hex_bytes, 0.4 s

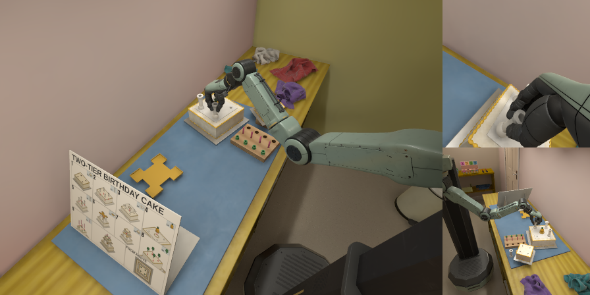R -32 619 787, -2 100 4, -77 -4 64, 8, tips 19 40 148, 31 66 150, 8 69 150, -14 52 67. Base. Camera 790, 0 75 66, 100 1 0

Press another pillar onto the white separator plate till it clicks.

8057F4914800800800FFF800800800800800800800800800800800800800800800
